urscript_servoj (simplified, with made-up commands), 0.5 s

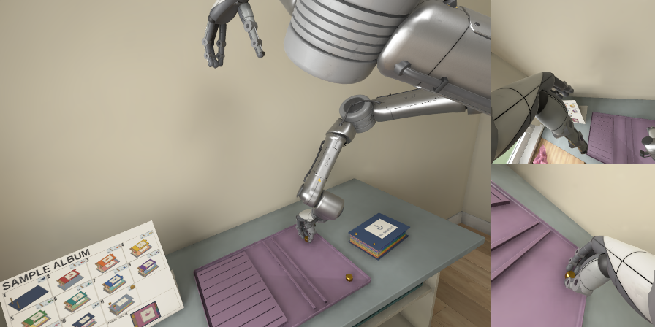R joints 81 27 -107 81 -130 72 -54, 636 -106 28, 3 -2 -100, 81 -58 4, 14, tips 16 35 134, 26 64 135, 6 66 135, -11 47 60. L joints 113 43 -58 79 80 -101 59, 692 75 705, 0 0 -100, -100 0 0, 104, tips 9 10 133, 25 -112 135, 6 -113 135, -11 -113 131. Torso joints 809. Base. Camera 379 609 690, 51 -77 -38, -86 -48 -18
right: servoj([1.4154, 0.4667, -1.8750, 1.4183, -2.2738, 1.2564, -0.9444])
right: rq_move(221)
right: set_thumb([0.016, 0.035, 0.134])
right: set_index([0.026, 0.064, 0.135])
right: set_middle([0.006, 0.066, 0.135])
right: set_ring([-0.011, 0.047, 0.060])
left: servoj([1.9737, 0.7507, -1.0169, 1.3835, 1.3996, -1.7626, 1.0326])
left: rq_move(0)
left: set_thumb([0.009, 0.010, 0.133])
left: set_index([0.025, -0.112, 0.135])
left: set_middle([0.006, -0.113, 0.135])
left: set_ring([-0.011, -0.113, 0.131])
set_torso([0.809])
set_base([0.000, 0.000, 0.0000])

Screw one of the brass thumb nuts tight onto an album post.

right: servoj([1.5356, 0.6258, -1.9025, 1.8087, -2.3165, 1.3086, -0.8955])
right: rq_move(255)
right: set_thumb([0.016, 0.048, 0.130])
right: set_index([0.024, 0.059, 0.133])
right: set_middle([0.006, 0.061, 0.133])
left: servoj([1.9741, 0.7514, -1.0165, 1.3857, 1.3999, -1.7633, 1.0340])
set_base([0.000, 0.000, -0.0003])
